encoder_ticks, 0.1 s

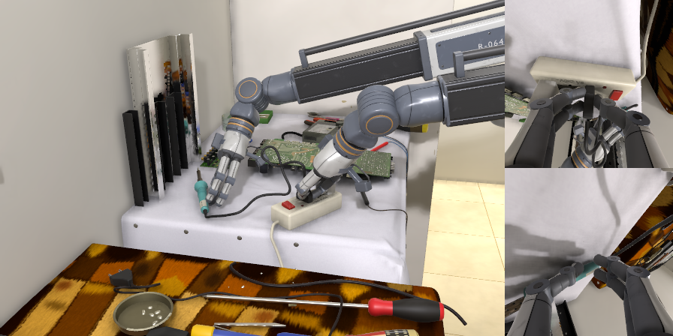R joints 39 76 239 42 -64 -126, 687 -503 24, 58 30 -76, 15 87 46, 14, tips 0 -16 145, 12 15 146, -12 14 146. L joints -40 79 189 28 -51 -137, 546 -359 59, 15 -59 -79, 97 26 -1, 7, tips 0 12 144, 12 -12 145, -12 -12 146. Torso joints 619. Camera 1073 388 489, -44 -81 -38, -87 49 -3
2496,2914,239,2524,1317,610,14,0,-16,145,12,15,146,-12,14,146,1594,2948,189,2363,1472,488,7,0,12,144,12,-12,145,-12,-12,146,619

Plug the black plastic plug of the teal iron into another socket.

2496,2915,242,2524,1316,611,14,0,-16,146,12,15,146,-12,15,146,1598,2945,192,2375,1465,463,0,0,-20,124,12,13,132,-12,13,133,619
